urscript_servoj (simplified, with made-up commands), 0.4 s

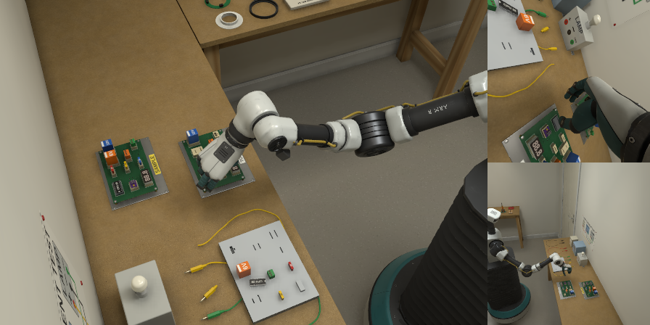R joints 47 31 78 25 -84 -32, 605 -493 95, 2 -36 -93, 96 28 -9, 40, tips 15 20 124, 23 74 125, 6 74 126, -10 41 65, -21 40 59. Torso joints 278. Base. Camera 953 172 1140, -33 -51 -80, -84 55 -1
servoj([0.8215, 0.5484, 1.3654, 0.4301, -1.4747, -0.5563])
rq_move(149)
set_thumb([0.015, 0.020, 0.124])
set_index([0.023, 0.074, 0.125])
set_middle([0.006, 0.074, 0.126])
set_ring([-0.010, 0.041, 0.065])
set_little([-0.021, 0.040, 0.059])
set_torso([0.278])
set_base([0.000, 0.000, 0.0000])

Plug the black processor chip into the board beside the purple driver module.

servoj([0.8968, 0.4681, 1.3366, 0.5985, -1.6047, -0.7152])
rq_move(150)
set_index([0.023, 0.075, 0.125])
set_ring([-0.010, 0.040, 0.066])
set_base([0.000, 0.000, 0.0002])
